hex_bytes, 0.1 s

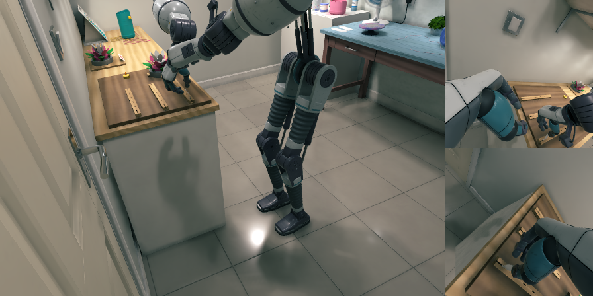R -208 498 1233, 21 85 49, -85 41 -35, 16, tips 21 40 153, 34 76 155, 9 76 154. L -148 318 995, -10 57 82, 96 -14 22, 16, tips 22 -32 153, 23 -83 155, 9 -55 92. Base. Camera 1398, -4 56 83, 100 7 0

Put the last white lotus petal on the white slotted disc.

7FE80083C800800800DDF800800800800800800800800800800800800800800800DC6800800800800800800800800800800800800
